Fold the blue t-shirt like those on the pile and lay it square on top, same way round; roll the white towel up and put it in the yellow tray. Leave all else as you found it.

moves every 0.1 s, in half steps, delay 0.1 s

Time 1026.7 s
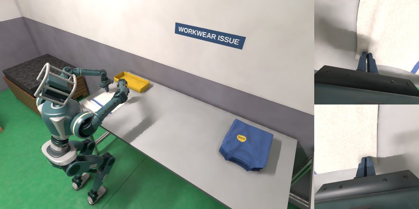C541 R420780584500600500558500582004e431709511 L372780620501600500442501418006e304707592

hold
hold
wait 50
R500494500
R500488500500500500514e497488500
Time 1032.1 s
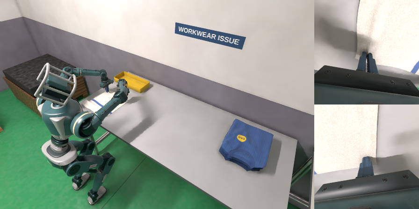C541 R420780584500600500558500582000e431709511 L372780620501600500442501418006e304707592

R499490499500500500513
R497496497500500500526
R498498496
R498498496500500500522
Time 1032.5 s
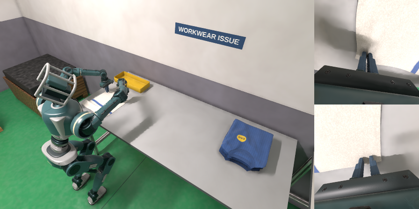C541 R420778583500600500558500582022e431707510 L372780620501600500442501418006e304707592

R497500497
R497500497
hold
hold
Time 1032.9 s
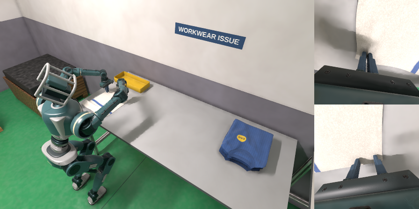C541 R419778582500600500558500582040e432706509 L372780620501600500442501418006e304707592

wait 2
R501506501
R503512503
R503512506
R503510506
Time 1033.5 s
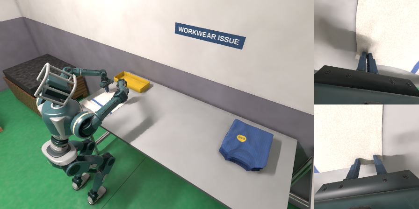C541 R420779583500600500558500582040e432708510 L372780620501600500442501418006e304707592

hold
R501504501
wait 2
R500504500500500500497
hold
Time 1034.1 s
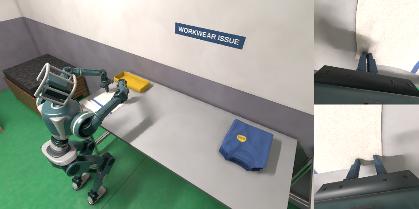C541 R420780583500600501558499582040e431708510 L372780620501600500442501418006e304707592

R500504500499500501497
hold
hold
R500504500500500500497
